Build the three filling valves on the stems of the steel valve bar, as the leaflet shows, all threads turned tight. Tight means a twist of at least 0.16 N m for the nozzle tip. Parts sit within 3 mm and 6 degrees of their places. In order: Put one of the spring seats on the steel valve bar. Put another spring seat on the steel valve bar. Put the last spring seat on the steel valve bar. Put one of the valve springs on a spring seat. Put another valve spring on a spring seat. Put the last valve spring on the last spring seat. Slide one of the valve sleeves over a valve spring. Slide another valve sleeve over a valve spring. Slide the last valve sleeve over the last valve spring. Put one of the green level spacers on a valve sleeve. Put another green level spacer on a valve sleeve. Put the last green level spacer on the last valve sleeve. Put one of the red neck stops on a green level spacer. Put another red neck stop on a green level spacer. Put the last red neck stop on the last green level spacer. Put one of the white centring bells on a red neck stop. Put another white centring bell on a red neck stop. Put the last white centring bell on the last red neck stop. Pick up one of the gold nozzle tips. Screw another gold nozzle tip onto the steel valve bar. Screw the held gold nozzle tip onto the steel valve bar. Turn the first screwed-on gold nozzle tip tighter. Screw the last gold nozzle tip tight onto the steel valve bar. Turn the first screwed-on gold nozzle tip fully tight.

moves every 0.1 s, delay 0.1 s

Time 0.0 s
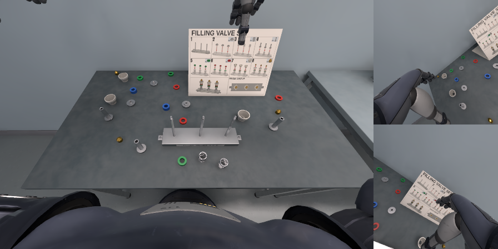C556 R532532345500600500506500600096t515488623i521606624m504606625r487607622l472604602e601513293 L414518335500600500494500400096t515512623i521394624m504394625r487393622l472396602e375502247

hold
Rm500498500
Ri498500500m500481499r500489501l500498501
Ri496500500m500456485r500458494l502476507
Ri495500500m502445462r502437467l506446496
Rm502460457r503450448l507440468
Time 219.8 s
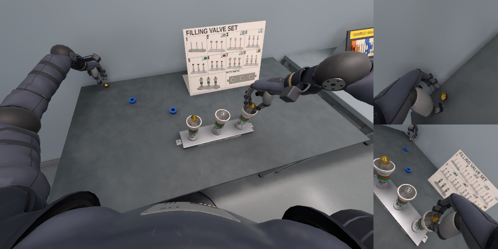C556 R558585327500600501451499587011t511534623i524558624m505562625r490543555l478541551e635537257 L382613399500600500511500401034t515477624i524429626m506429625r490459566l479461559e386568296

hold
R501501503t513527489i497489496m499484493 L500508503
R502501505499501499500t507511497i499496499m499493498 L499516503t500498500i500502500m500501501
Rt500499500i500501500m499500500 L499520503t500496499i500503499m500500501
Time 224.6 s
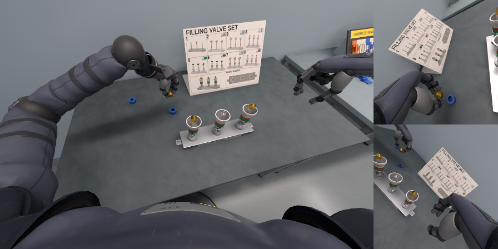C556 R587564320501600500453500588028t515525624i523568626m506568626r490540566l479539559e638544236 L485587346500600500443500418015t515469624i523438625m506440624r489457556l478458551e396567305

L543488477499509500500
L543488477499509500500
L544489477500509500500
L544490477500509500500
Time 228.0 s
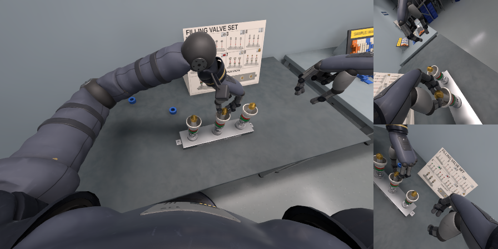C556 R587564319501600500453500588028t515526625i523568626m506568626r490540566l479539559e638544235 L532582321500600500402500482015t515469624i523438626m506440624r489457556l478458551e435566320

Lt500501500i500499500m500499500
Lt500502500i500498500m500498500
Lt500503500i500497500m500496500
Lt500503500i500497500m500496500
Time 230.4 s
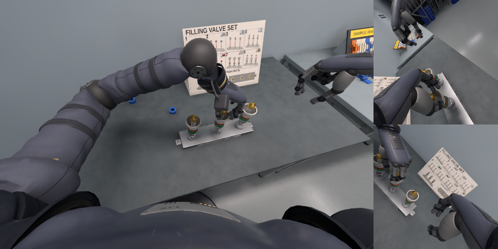C556 R587563319501600501453500588028t515525625i523568626m506568626r490540566l479539559e638545236 L533583315500600500402500479025t515473625i524434625m506432626r490460566l478461559e435567321

L500501523i500499500
L496500525500499500500
L495500526t493499499
L482501519500499499500t491494498e481499498
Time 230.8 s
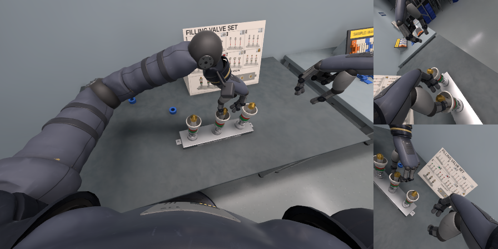C556 R587563319501600501453500588028t515525625i523568626m506568626r490540566l479539559e639545236 L535583324499600500402499478033t522481626i524433625m506433625r490460566l478461559e438566321

L472501506500499499500t493491498
L482500488t499498499
L500499473500499500500t501500500
L508500465m500499500
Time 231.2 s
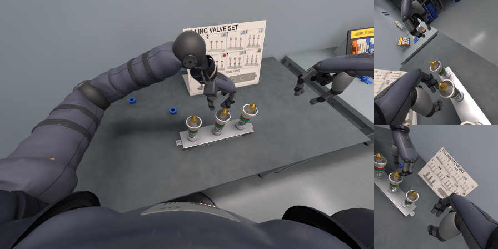C556 R587564319501600500453500588028t515525624i523568626m506568626r490540566l479539559e639545235 L527583324500600501403501476026t513473624i522430626m506433625r490460566l478461559e430566319

L509501462499500501500i501507499
L517500480i500509499m501504499
L525499503500500500500i500502500m501508499
L515500518500499500500i500499500m500502499
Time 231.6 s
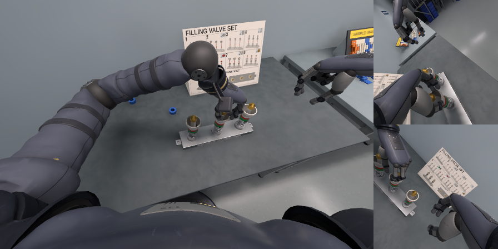C556 R587564319501600501453500588028t515525625i523568626m506568626r490540566l479539559e638545236 L534583315500600500403500475026t515474624i524434625m506432625r490460566l478461559e435566321

L498502523m501500500
L494500524500499500500i500499500m500499500
L493500525t493498500
L482500518501499499500
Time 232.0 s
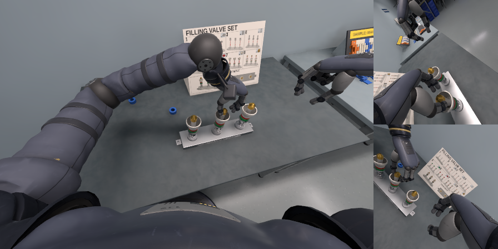C556 R587564319501600501453500588028t515525625i523568626m506568626r490540566l479539559e639545236 L534583325499600500404499473032t518480625i524433625m506433625r490460566l478461559e437565321

L472501505500499499500t494492499
L483501487500499500500t499498500
L501499473500499500500t501500500
L509499466500499500500
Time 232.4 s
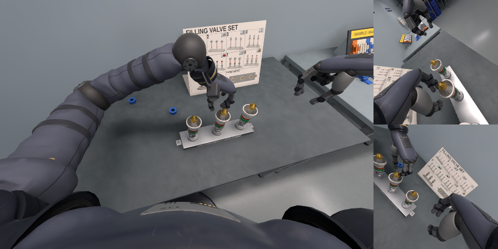C556 R588564319501600500453500588028t515525624i523568626m506568626r490540566l479539559e639545234 L528583322500600501405501470029t514473624i522425626m506433625r490460566l478461559e431566319

L511500463i501508499
L519500481499500501500i500509499
L526500504i500502500m501508498
L520500511m500502500
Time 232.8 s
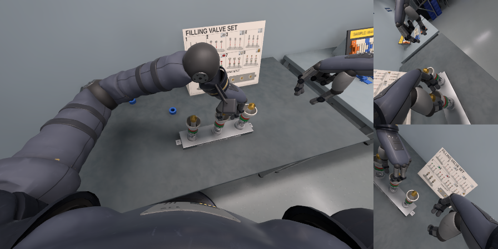C556 R587564319501600501453500588028t515525625i523568626m506568626r490540566l479539559e639545236 L536583316500600500405500470025t515473624i523434625m506432625r490460566l478461559e440566321

L509501506i500499500
hold
hold
hold
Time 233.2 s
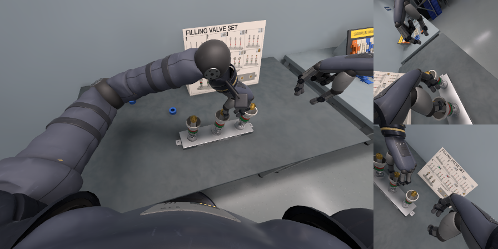C556 R587564319501600500453500588028t515525624i523568626m506568626r490540566l479539559e638545235 L538583317499600500405500470025t515473624i524433625m506433626r490460566l478461559e441565321

hold
L493501509500499500500
L488500518
L490500523500499500500
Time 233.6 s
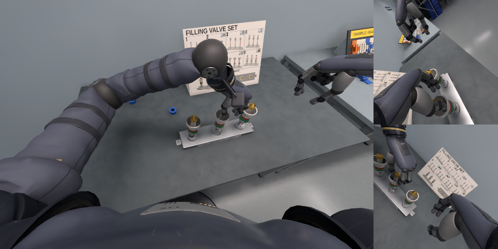C556 R587564319500600500453500588028t515525625i523568626m506568626r490540566l479539559e638545235 L535583320500600500405500469025t521473624i524433625m506433626r490460566l478461559e438566321

L492500526t493500500
L480501519501498500500t491496500
L471501504t491492499e470501496
L484500486500499500500t498498499e483500498
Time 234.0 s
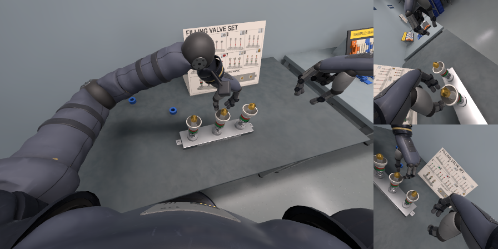C556 R587564319500600500453500588028t515526625i523568626m506568626r490540566l479539559e638545235 L529584326500600500406500467027t515475625i524433625m506433626r490460566l478461559e434566320

L503499474500499500500t500500499
L511500467t502501500
L513500463499501501500i501506499
L520500481499500501500i501510498
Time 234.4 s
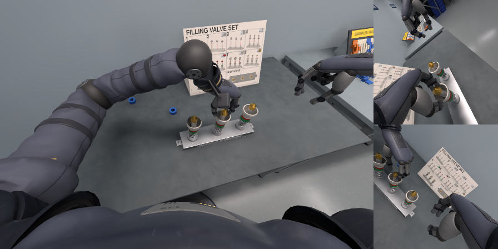C556 R587564319500600500453500588028t515526625i523568626m506568626r490540566l479539559e638544234 L529583317500600501406500465031t514474624i524429626m505426627r490460566l478461559e432566319

L525500505500499500500i501503499m501508497
L512500519i501500500m500502499
L496501523500499500500
L491500524
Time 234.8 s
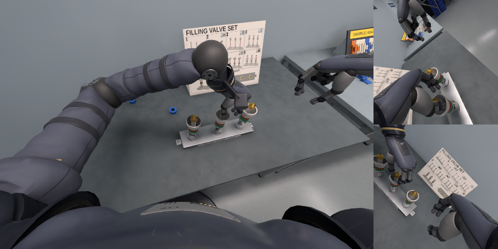C556 R587564319501600500453500588028t515525625i523568626m506568626r490540566l479539559e638545235 L536584319499600500407499464026t518475625i524434625m506433625r490460566l478461559e440565321

L491500525i499499500
L480501516500499499500t491493499
L471501500500498500500t495492498
L484500485t499498499
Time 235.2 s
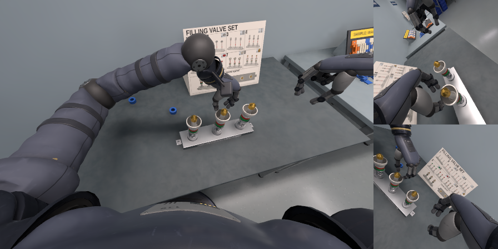C556 R587564319500600500453500588028t515525625i523568626m506568626r490540566l479539559e638545235 L529584326500600500407500463026t514474624i523433625m506433625r490460566l478461559e434565320

L505499474500499500500t501500500
L513500468
L515501464499501500500i502507499
L521500482i501509499
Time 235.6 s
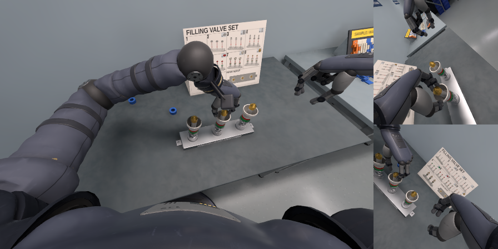C556 R587564319500600500453500588028t515525625i523568626m506568626r490540566l479539559e638544234 L530583317500600501408501460031t514474624i523429626m505426626r490460566l478461559e433566319

L525500506500500501500i500503500m501508498
L511500520500499500500i500500501m500502500
L494501522500499500500i500499500
L489500524500498500500m500499500
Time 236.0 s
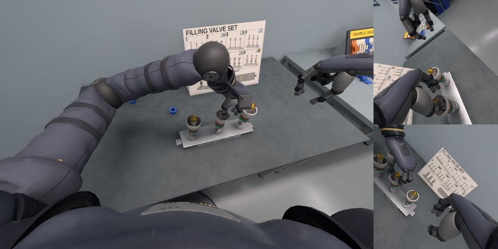C556 R587564319501600500453500588028t515526625i523568626m506568626r490540566l479539559e638545235 L536584320500600500408500460026t518474624i524433626m506433625r490460566l478461559e440565321

L490500525
L479501516t491494499e478499498
L471501499500499499500t494492499
L485500484t499498500
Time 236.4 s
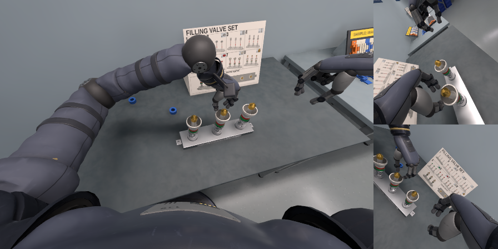C556 R587564319501600500453500588028t515526625i523568626m506568626r490540566l479539559e638545235 L529584326499600500409500458026t514474624i524433625m506433625r490460566l478461559e434565320

L506500474500499500500t501500500
L515500468
R502500498 L516500464499500501500i501506499
L521500484i500509499m501503500
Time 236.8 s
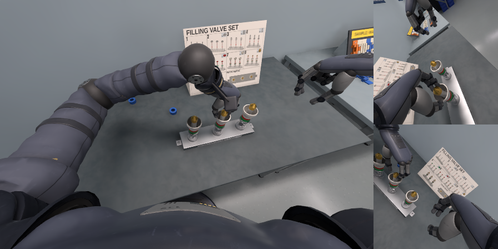C556 R587564319500600500453500588028t515526625i523568626m506568626r490540566l479539559e638544234 L530584315500600500411500455030t514473624i524431625m505426626r490460566l478461559e435565319

L524500509i500502500m501508499
L511500527500499500500
L493501531i500499500
L478500526m500499500
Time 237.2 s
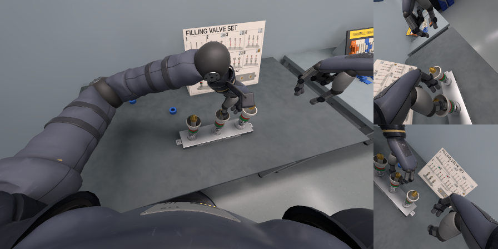C556 R587564319501600501453500588028t515526625i523568626m506568626r490540566l479539559e638545235 L536584321499600500411499455027t522476625i524434625m506433625r490460566l478461559e440565321

R498500502 L470501519501498500500m500499500
L473501506t479498500
L487502485t493497499
L503500473500499500500t499499500
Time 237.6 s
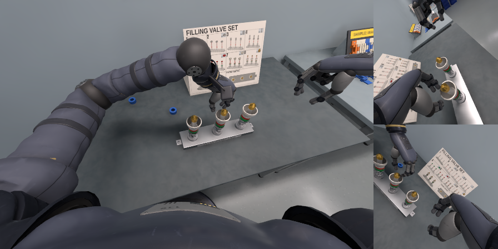C556 R587564319501600500453500588028t515526624i523568626m506568626r490540566l479539559e639544235 L527584324500600500412500453026t514474624i524433625m506432625r490460566l478461559e432566319

R503500496 L515499469t502500500
L525500468499501500500i502503500
R502498495 L529500472
L522499494i501505499m501503499
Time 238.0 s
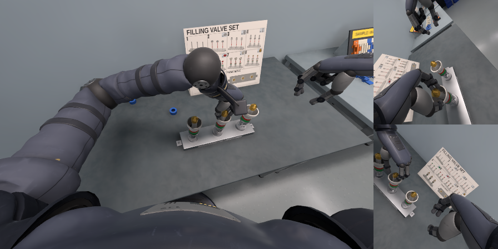C556 R587564319501600500453500588028t515526624i523568626m506568626r490540566l479539559e639544234 L533584315500600500413500451028t515473624i523431626m505430626r490460566l478461559e437565319

L510499520500499500500i501501499m501502499
L497501530e492495501
L487501527i500499500e484497500
L477500522501498500500
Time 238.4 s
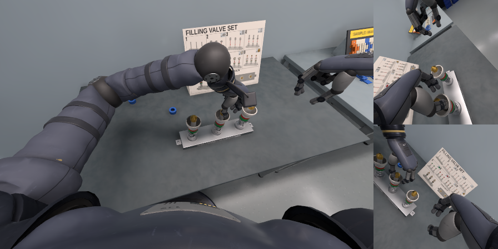C556 R587564319501600500453500588028t515526625i523568626m506568626r490540566l479539559e638544235 L536584322500600500413500451027t525475624i524434625m507433625r490460566l478461559e440564321

R499500501 L471500517
L474501505t479499500
L486502486499500500500t492498500
L497500484t499499500
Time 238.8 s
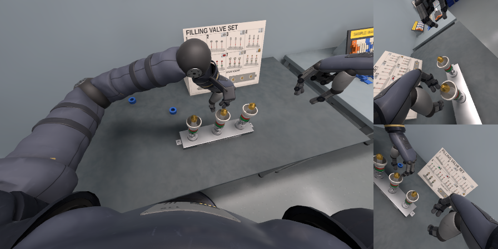C556 R587564319501600500453500588028t515526624i523568626m506568626r490540566l479539559e639544235 L527584324500600500414500449026t514474624i524433625m507433625r490460566l478461559e432565319

R503500496 Lt502500500
L503499494t502500500
hold
L503499492i502502500
